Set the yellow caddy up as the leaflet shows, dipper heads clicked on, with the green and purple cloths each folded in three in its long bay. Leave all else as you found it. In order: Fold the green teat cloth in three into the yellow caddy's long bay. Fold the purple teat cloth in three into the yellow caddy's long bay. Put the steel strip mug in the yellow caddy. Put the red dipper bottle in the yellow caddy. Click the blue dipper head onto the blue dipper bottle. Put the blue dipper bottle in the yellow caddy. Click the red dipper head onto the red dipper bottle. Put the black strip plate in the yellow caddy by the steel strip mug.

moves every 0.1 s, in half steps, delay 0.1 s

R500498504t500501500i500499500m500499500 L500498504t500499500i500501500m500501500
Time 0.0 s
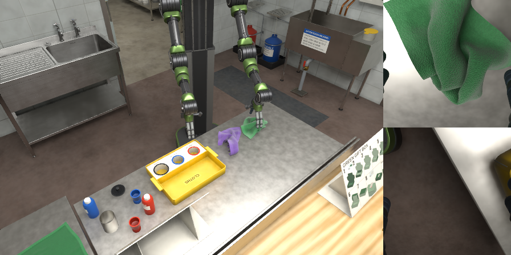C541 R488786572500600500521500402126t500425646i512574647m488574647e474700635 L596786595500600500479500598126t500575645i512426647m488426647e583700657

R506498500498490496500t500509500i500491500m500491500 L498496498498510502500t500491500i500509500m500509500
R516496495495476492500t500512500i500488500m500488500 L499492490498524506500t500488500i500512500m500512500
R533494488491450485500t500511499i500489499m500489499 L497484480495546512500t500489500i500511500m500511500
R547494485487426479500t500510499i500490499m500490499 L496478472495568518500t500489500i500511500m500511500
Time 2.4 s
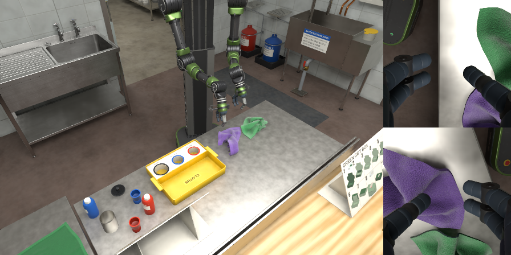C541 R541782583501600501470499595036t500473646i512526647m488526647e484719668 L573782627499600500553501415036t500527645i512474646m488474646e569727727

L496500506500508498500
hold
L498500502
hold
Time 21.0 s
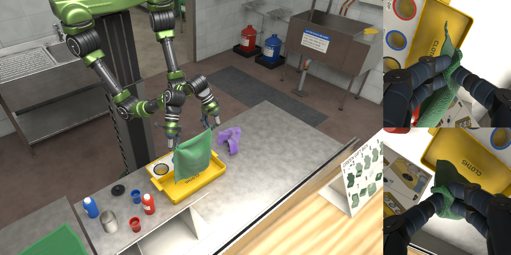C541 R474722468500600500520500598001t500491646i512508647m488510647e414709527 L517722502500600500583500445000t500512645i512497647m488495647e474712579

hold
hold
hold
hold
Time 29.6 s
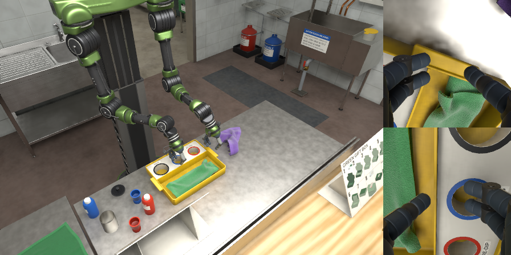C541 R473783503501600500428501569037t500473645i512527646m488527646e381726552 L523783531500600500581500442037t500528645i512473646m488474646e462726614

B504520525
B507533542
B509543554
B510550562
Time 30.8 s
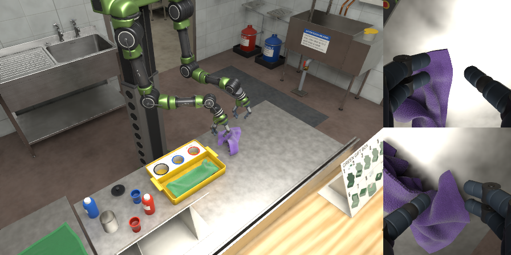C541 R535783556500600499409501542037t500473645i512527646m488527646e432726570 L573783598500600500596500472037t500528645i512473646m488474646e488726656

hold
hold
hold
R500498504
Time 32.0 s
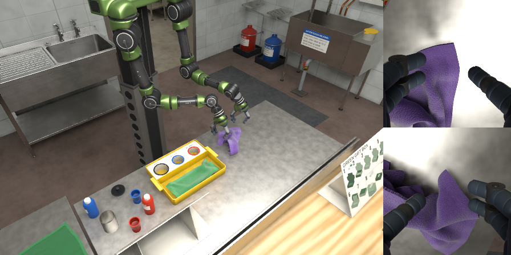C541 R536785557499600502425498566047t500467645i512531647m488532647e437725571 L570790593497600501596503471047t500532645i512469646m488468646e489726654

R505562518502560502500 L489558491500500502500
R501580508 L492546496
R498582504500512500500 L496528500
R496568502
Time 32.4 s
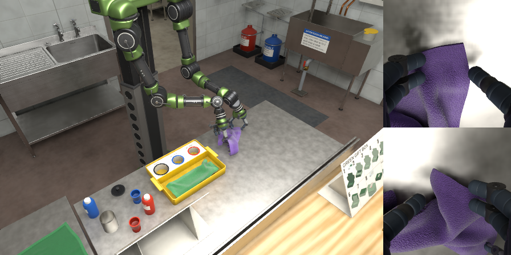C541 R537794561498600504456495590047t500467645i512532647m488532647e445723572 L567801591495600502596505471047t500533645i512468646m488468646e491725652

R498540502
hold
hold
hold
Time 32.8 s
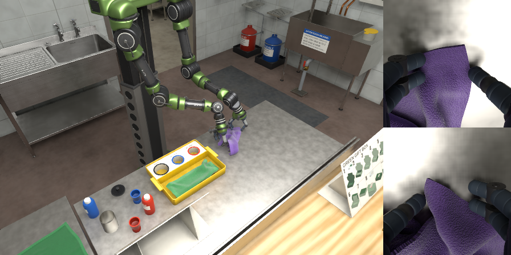C541 R537803561498600504457496590047t500467645i512532647m488532647e447722572 L567803591495600501596505471047t500533645i512468646m488468646e491725652

Lt500501501
Li500499501
R498502500 L498502500
R498504500 L498504500
Lm500499501
Rt500499501
Rt500498501
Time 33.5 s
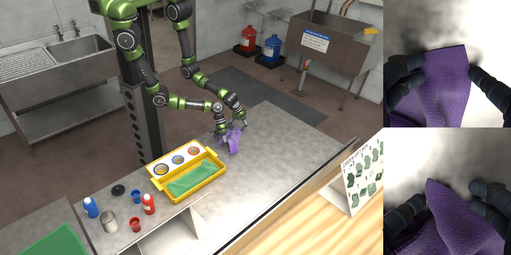C541 R537803561499600504457496590047t500468645i512532647m488532647e447722572 L567803591496600501596505471048t500533646i512468647m488468646e491725652

Lt500502500
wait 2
Rt500504500i500495500m500495500 Lt500495500i500506500m500506500
Rt500505500
Ri500495500m500495500
R496504502t500505500i500495500m500495500 Lt500495500i500506500m500506500
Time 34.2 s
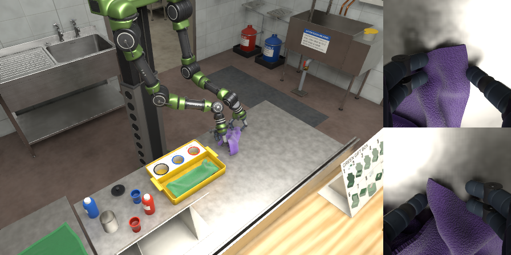C541 R537803561499600503457496590041t500470645i512528646m488528647e448722572 L567803591495600501596505471041t500529646i512472647m488472647e491725652

Rt500505500i500495500m500495500 Lt500495500i500506500m500506500
Rt500505500i500495500m500495500 Lt500495500i500506500m500506500
Rt500505500i500495500m500495500 Lt500495500i500506500m500506500
Rt500505500i500495500m500495500 L498504502t500495500i500506500m500506500
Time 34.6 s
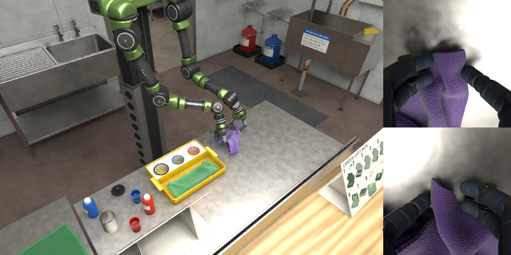C541 R537803561499600504457496590031t500474645i512522646m488522646e447722572 L567803591495600501596505471029t500524646i512478647m488478647e491725652

Rt500505500i500495500m500495500 Lt500495500i500505500m500505500
Rt500504500i500495500m500495500 Lt500495500i500505500m500505500
Rt500504500i500495500m500495500 Lt500495500i500505500m500505500
Rt500504500i500495500m500495500 Lt500495500i500505500m500505500
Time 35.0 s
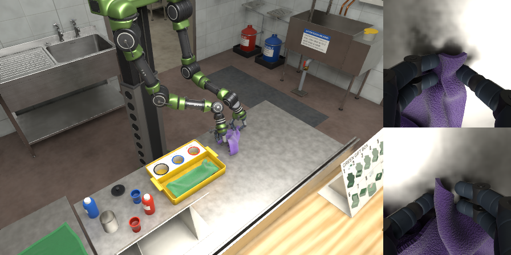C541 R537803561499600504457496590021t500478645i512516647m488517647e447722572 L567803591495600501596505471017t500518646i512484646m488484646e491725652

Rt500504500i500495500m500495500 Lt500495500i500505500m500505500
Rt500504500i500495500m500495500 Lt500495500i500505500m500504500
Rt500504500i500495500m500495500 Lt500494500i500505500m500504500
Rt500504500i500495500m500495500 Lt500494500i500505500m500504501
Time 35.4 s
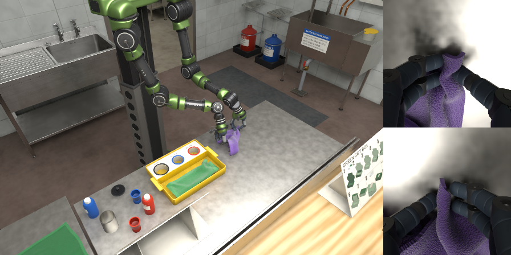C541 R537803561499600504457496590011t500483645i512510647m488511647e447722572 L567803591495600501596505471008t500514646i512488647m488489646e491725652

Rt500504501i500495500m500495500 Lt500493499i500501499m500504500
Rt500504501i500495500m500494500 Lt500498499i500501499m500505500
Rt500504500i500495500m500494500 Lm500503500
Rt500506500i500494500m500493500 Lt500492497i500505499m500505498
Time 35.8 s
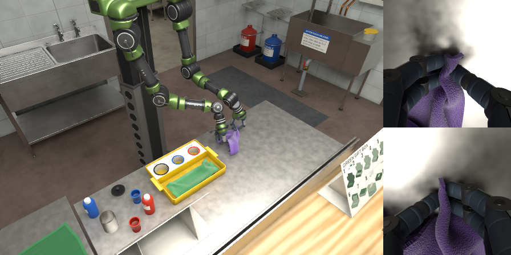C541 R537803561499600504457496590003t500486646i512506647m488507648e448722572 L567803591495600501596505471005t500511646i512488646m488491647e491725652

Rt500504499m500494499 Lt500486494i500510497m500508496
Rt500508497i500493497m500492496 Lt500482491i500513495m500512494
Rt500515494i500488494m500487494 Lt500484492
Rt500519491i500485492m500484492
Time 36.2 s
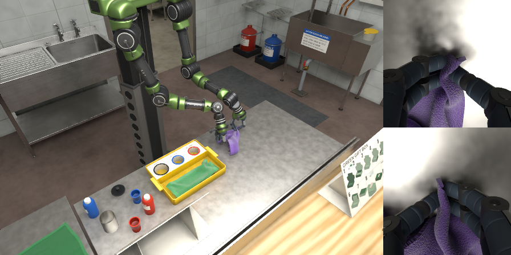C541 R537803561499600504457496590001t500486646i512504648m488505648e447722572 L567803591495600501596505471000t500509645i512491646m488492646e491725652

Ri500486493 Li500510496m500511496
hold
R496490502t500517493m500485493 L498490502
R496468502 L498466502
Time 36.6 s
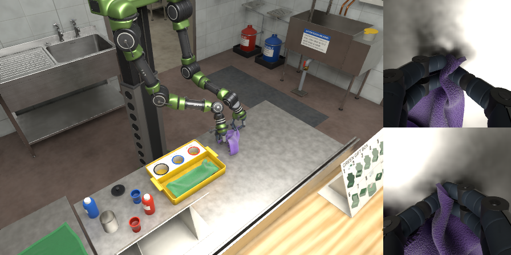C541 R537803561499600504457496590000t500488645i512503647m488504648e447722572 L567803591495600501596505471000t500509645i512491646m488492646e491725652

R498444500 L498444502
R496430500 L498430500
R496440502 L496440500
R496462502
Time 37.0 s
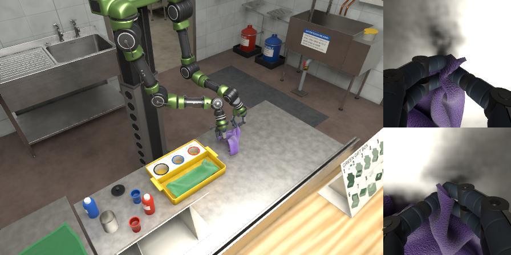C541 R537794561499600504457496590000t500488646i512503647m488505648e445723572 L567794591495600501596505471000t500509645i512491646m488492646e489726653

L498484500
hold
L500498500
hold
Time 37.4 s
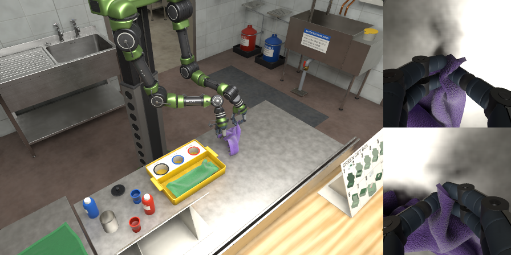C541 R537791561498600504457495590000t500488646i512503647m488505648e444723572 L567791591495600501596505471000t500509645i512491646m488492646e489726654

hold
hold
R498478496500502500500 L498476498500496498500
R501452492500504500500 L500452494500492498500
R503416484500508500500 L503414490500484500500
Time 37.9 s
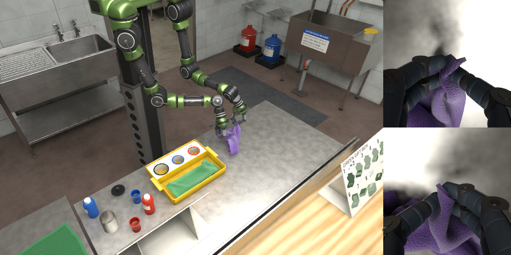C541 R537791561498600504457495590000t500488646i512503647m488505648e444723572 L567791591495600501596505471000t500509645i512491646m488492646e489726654

R505388480500512500500 L503388486500478500500
R506368476500514500500 L503368484500474500500
R506360474500514500500 L503360482500472500500
R508358466500514500500 L505358478500472500500
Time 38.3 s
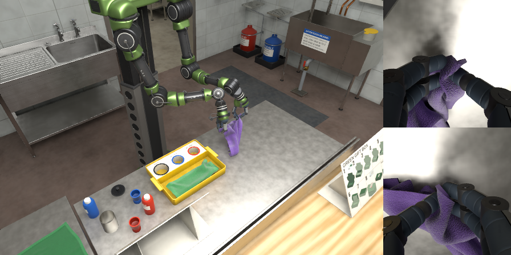C541 R538774558499600504463496593000t500488646i512503647m488505648e446723572 L568774589496600501598504482000t500508645i512491646m488492646e491725652

R511360461500516502500 L508360472500470500500
R515366447498516502500 L508364464502470500500
R518372435498516502500 L511370459502468498500
R523380421496516500500 L515380449502468498500
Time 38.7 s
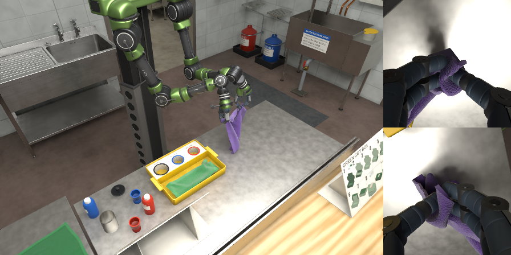C541 R540750551499600504471496596000t500488646i512503647m488505648e453720570 L569750585496600500600504499000t500508645i512492646m488492646e497722644

R526388411496518500500 L518390441500468496500
R526400403494516500500 L520400435500470496500
R526414399494516500500 L520412433500472494500
R524434413496512500500 L518432443502476496500
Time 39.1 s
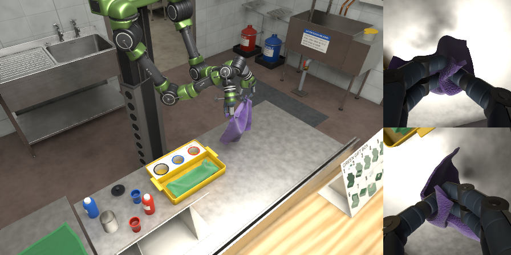C541 R545731537500600502481498598000t500488646i512503647m488505648e465714564 L573731575498600500598502518000t500508645i512492646m488492646e507715630

R518452433496510500500 L511452457502482496500
R508472462 L506472476
R503486484
R498494498
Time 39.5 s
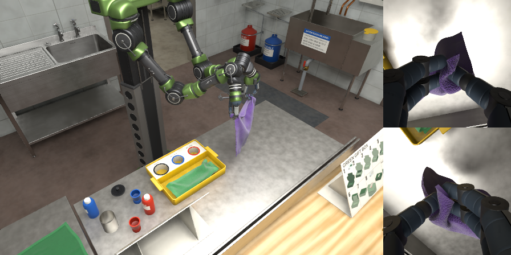C541 R548722524500600501487499599000t500488646i512503647m488505648e473708559 L576722566500600501596500529000t500508645i512491646m488491646e512709620

hold
hold
hold
hold
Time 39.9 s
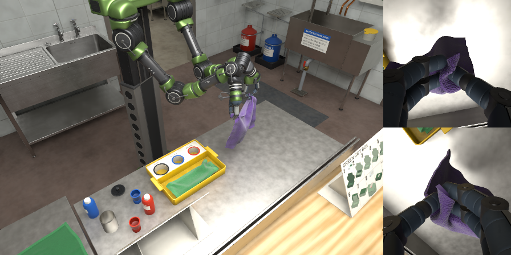C541 R548721523500600500487500599000t500488646i512503647m488505648e473708558 L575721566500600500595500530000t500508645i512491646m488491646e512708620

hold
hold
hold
hold
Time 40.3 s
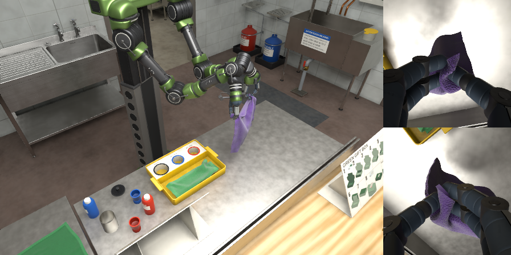C541 R549721523500600500487500599000t500488646i512503647m488505648e473708558 L576721566500600501596500530000t500508645i512491646m488491646e512708620

hold
hold
hold
hold
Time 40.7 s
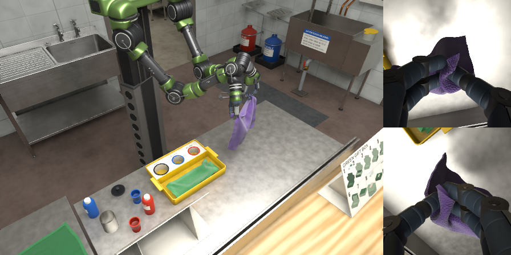C541 R548721523500600500487500599000t500488646i512503647m488505648e473708558 L576721566500600500596500530000t500508645i512491646m488491646e512708620

hold
hold
hold
hold
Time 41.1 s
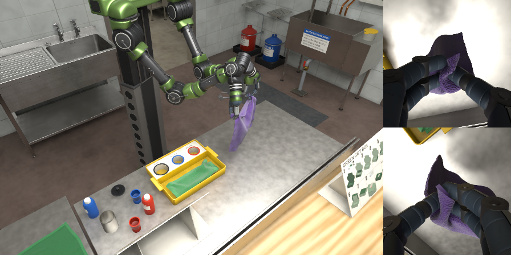C541 R549721523500600500487500599000t500488646i512503647m488505648e473708558 L576721566500600501596500530000t500508645i512491646m488491646e512708620

hold
hold
hold
B500500499
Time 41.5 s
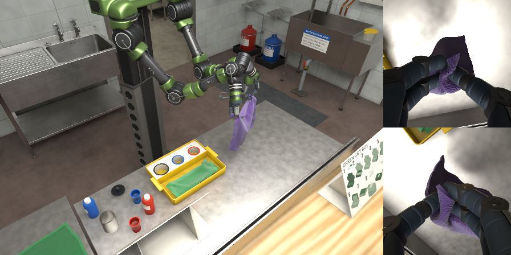C541 R549721523500600500487500599000t500488646i512503647m488505648e473708558 L576721566500600501596500530000t500508645i512491646m488491646e512708620

B498494491
B495484476
B491473459
B488465446
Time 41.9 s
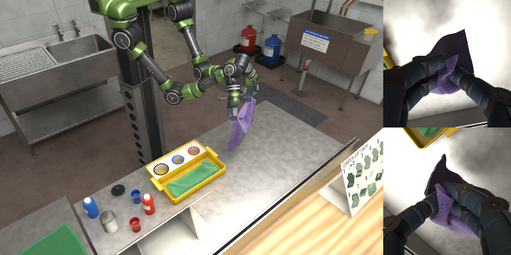C541 R544721519499600499490501600000t500488646i512503647m488505648e468708555 L573722561500600500596500526000t500508645i512491646m488492646e509708615

B486459438
B485457434
B485459436
B487464443
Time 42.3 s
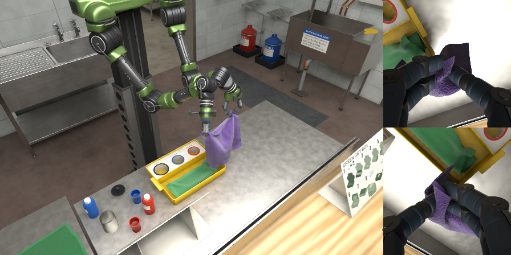C541 R505721487500600500508500600000t500488646i512503647m488505648e439708539 L541721523501600501600499509000t500508645i512491646m488492646e491708590

R507496512498500500500 B490471455
B493481470
B497492487
hold
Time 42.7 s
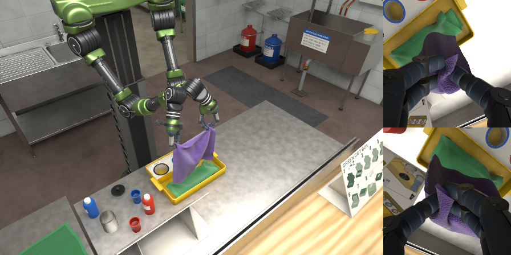C541 R473721471500600500522500598000t500488646i512503647m488505648e416708531 L513721501501600501600499495000t500508645i512491646m488492646e474708575

R508500503
hold
hold
hold
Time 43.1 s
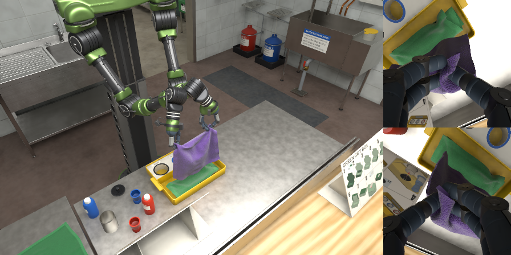C541 R475721471500600500522500597000t500488646i512503647m488505648e415708530 L516722502500600500600500494000t500508645i512491646m488492646e474708574

hold
hold
hold
hold
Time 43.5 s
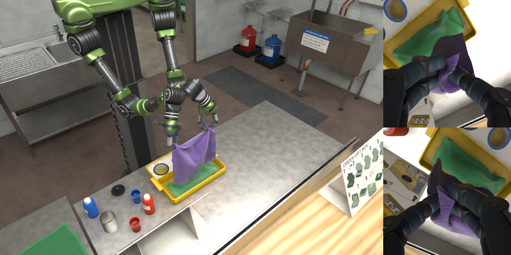C541 R473721470500600500522500597000t500488646i512503647m488505648e415708530 L513721501501600500600499494000t500508645i512491646m488492646e473708574

hold
hold
hold
hold
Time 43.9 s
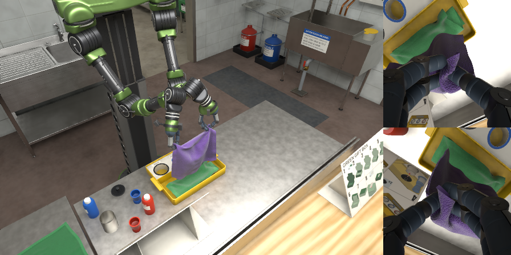C541 R474721471500600500522500597000t500488646i512503647m488505648e415708530 L514721501500600500600500494000t500508645i512491646m488492646e473708574

L496498502
hold
hold
hold
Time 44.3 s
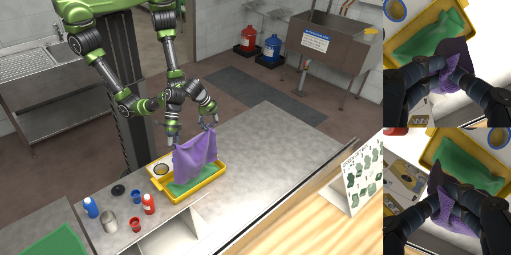C541 R474721471500600500522500597000t500488646i512503647m488505648e415708530 L514721501501600500600500494000t500508645i512491646m488492646e473708574

hold
hold
hold
hold
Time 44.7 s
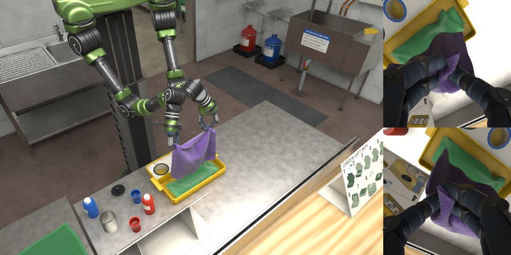C541 R474721471500600500522500597000t500488646i512503647m488505648e415708530 L514721501500600500600500494000t500508645i512491646m488492646e473708574

hold
hold
hold
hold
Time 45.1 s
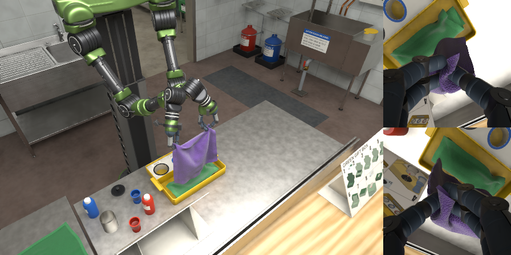C541 R474721471500600500522500597000t500488646i512503647m488505648e415708530 L514721501500600500600500494000t500508645i512491646m488492646e473708574

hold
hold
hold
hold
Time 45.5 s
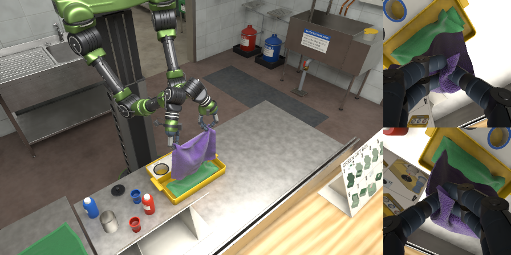C541 R474721471500600500522500597000t500488646i512503647m488505648e415708530 L514721501500600500600500494000t500508645i512491646m488492646e473708574

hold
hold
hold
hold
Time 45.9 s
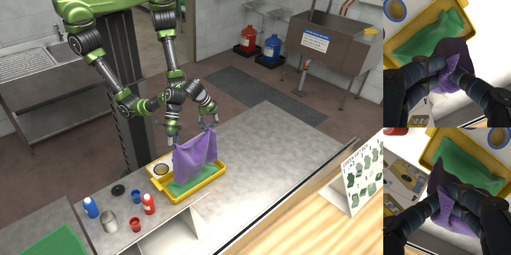C541 R474721471500600500522500597000t500488646i512503647m488505648e415708530 L514721501500600500600500494000t500508645i512491646m488492646e473708574

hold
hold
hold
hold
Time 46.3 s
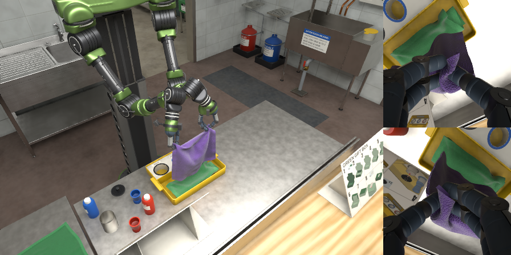C541 R474721471500600500522500597000t500488646i512503647m488505648e415708530 L514721501500600500600500494000t500508645i512491646m488492646e473708574

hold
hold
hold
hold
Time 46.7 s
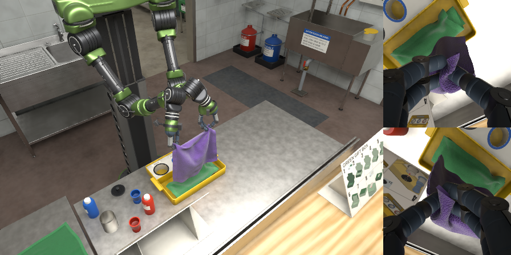C541 R474721471500600500522500597000t500488646i512503647m488505648e415708530 L514721501500600500600500494000t500508645i512491646m488492646e473708574

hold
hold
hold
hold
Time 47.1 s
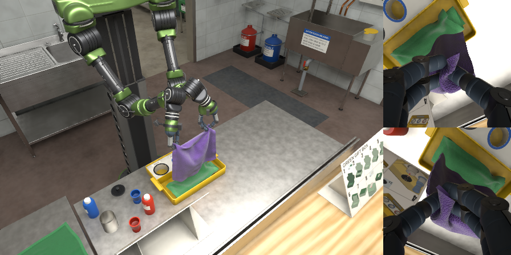C541 R474721471500600500522500597000t500488646i512503647m488505648e415708530 L514721501500600500600500494000t500508645i512491646m488492646e473708574

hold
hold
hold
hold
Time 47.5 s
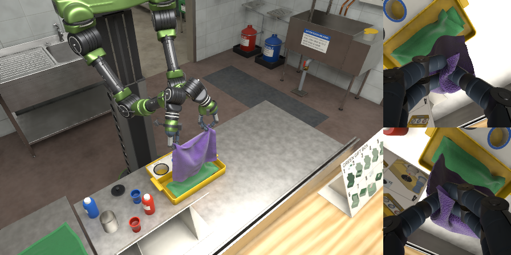C541 R474721471500600500522500597000t500488646i512503647m488505648e415708530 L514721501500600500600500494000t500508645i512491646m488492646e473708574

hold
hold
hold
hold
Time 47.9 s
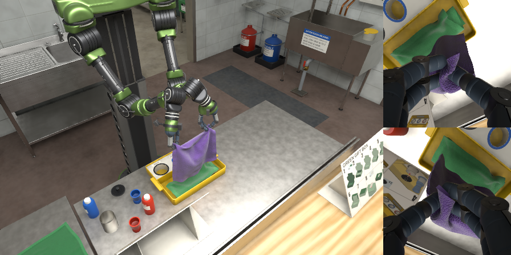C541 R474721471500600500522500597000t500488646i512503647m488505648e415708530 L514721501500600500600500494000t500508645i512491646m488492646e473708574

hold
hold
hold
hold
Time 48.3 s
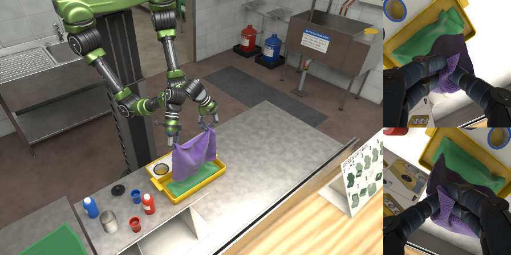C541 R474721471500600500522500597000t500488646i512503647m488505648e415708530 L514721501500600500600500494000t500508645i512491646m488492646e473708574

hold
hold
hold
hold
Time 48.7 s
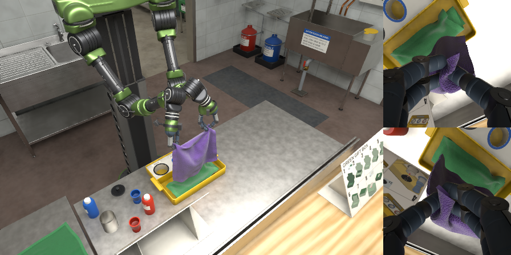C541 R474721471500600500522500597000t500488646i512503647m488505648e415708530 L514721501500600500600500494000t500508645i512491646m488492646e473708574

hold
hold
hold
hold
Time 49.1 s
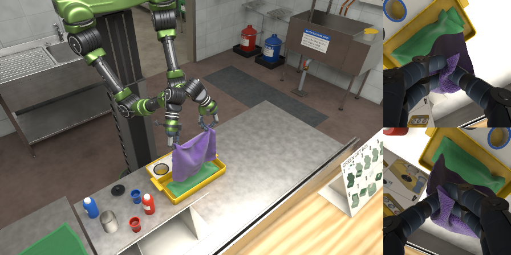C541 R474721471500600500522500597000t500488646i512503647m488505648e415708530 L514721501500600500600500494000t500508645i512491646m488492646e473708574

R502512500 L504520502
R508528497 L508544499500498500500
R521548481 L519566487
R532560464 L526576476
